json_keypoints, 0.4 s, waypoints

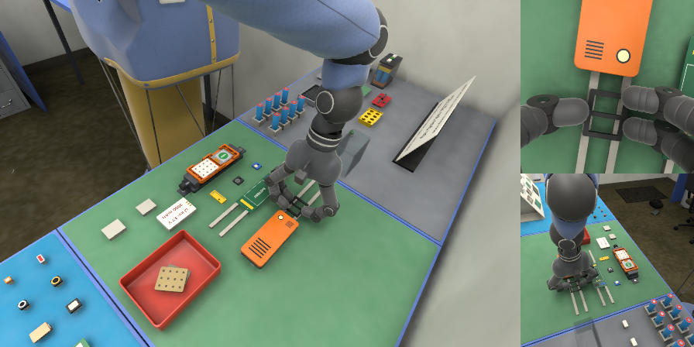R 711 -96 813, 3 -19 -98, -96 -27 2, 28, tips 0 -27 158, 15 21 160, -15 25 160. Camera 908 -416 1325, -47 47 -75, 64 76 8
{"arm": {"points": [706.7, -73.0, 931.1, 734.0, -89.4, 812.9, 687.7, -102.4, 813.8], "thumb": [0.0, -27.5, 158.4], "index": [15.2, 21.1, 159.7], "middle": [-15.2, 25.3, 159.8]}}

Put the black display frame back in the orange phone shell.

{"arm": {"points": [706.7, -72.8, 933.9, 726.1, -91.4, 815.9, 695.8, -99.9, 816.5], "thumb": [0.0, -23.2, 156.3], "index": [15.2, 18.1, 158.3], "middle": [-15.2, 20.0, 158.5]}}
